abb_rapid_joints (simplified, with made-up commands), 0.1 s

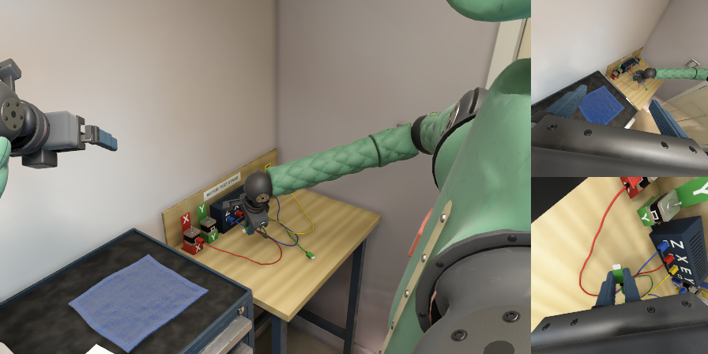R joints 14 70 -38 108 40 -70 -13, 648 -589 106, 29 -27 -92, 71 -59 40, 15. L joints 58 29 -38 120 -101 76 7, 697 -34 609, 23 -79 -57, -93 -35 11, 110. Torso joints 901. Base. Camera 174 443 887, 33 -82 -47, -93 -37 -1
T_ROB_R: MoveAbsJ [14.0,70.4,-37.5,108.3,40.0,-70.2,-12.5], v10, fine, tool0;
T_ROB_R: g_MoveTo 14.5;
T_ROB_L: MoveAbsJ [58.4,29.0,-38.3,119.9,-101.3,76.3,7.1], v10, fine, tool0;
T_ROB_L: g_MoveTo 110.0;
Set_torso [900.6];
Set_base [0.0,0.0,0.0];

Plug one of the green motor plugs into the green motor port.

T_ROB_R: MoveAbsJ [14.7,67.6,-35.8,105.6,41.4,-71.9,-6.7], v150, fine, tool0;
T_ROB_R: g_MoveTo 0.0;
